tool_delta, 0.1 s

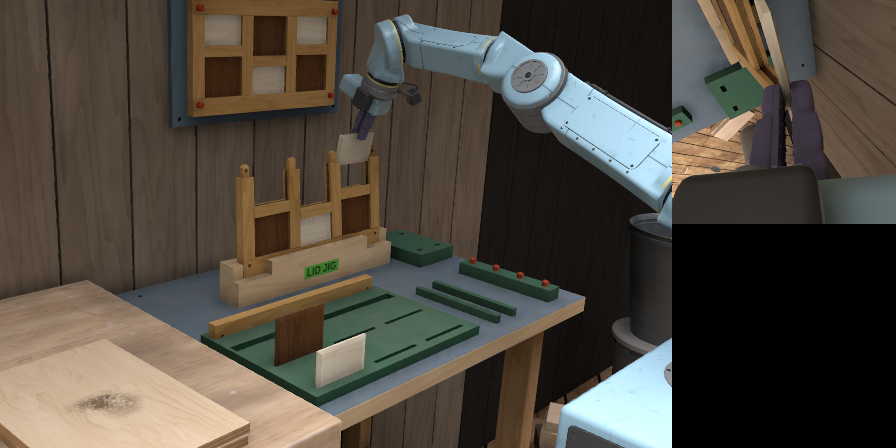R 60 249 1512, -28 91 29, -65 -41 65, 5. Base. Camera 511, 1 28 96, 100 -5 0

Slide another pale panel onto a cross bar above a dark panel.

R499510503494500500495 B500500500
